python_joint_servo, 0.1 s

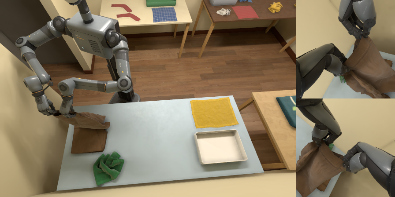R joints 59 57 -64 110 57 -49 38, 611 -49 438, 1 12 -99, 82 56 8, 0, tips 16 46 120, 24 54 124, 6 54 124, -13 50 121. L joints 55 45 -64 114 30 -87 73, 580 61 421, 1 11 -99, -100 2 -1, 1, tips 15 -35 124, 24 -51 125, 6 -54 127, -13 -48 121. Torso joints 934. Base. Camera 720 690 1329, -43 -18 -88, -37 93 0
right.servo_j([1.027, 0.987, -1.117, 1.914, 0.997, -0.859, 0.666])
right.gripper.move(0.000)
right.move_thumb(0.016, 0.046, 0.120)
right.move_index(0.024, 0.054, 0.124)
right.move_middle(0.006, 0.054, 0.124)
right.move_ring(-0.013, 0.050, 0.121)
left.servo_j([0.958, 0.782, -1.125, 1.984, 0.531, -1.513, 1.278])
left.gripper.move(0.001)
left.move_thumb(0.015, -0.035, 0.124)
left.move_index(0.024, -0.051, 0.125)
left.move_middle(0.006, -0.054, 0.127)
left.move_ring(-0.013, -0.048, 0.121)
torso.move(0.934)
base.move(0.000, 0.000, 0.000)

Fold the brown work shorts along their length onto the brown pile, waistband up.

right.servo_j([1.053, 0.934, -1.141, 1.822, 0.999, -0.823, 0.638])
right.move_thumb(0.021, 0.068, 0.109)
right.move_index(0.022, 0.037, 0.116)
right.move_middle(0.006, 0.047, 0.120)
right.move_ring(-0.013, 0.051, 0.121)
left.servo_j([0.967, 0.769, -1.134, 1.907, 0.516, -1.462, 1.248])
left.gripper.move(0.000)
left.move_thumb(0.021, -0.071, 0.107)
left.move_index(0.022, -0.029, 0.114)
left.move_middle(0.006, -0.040, 0.119)
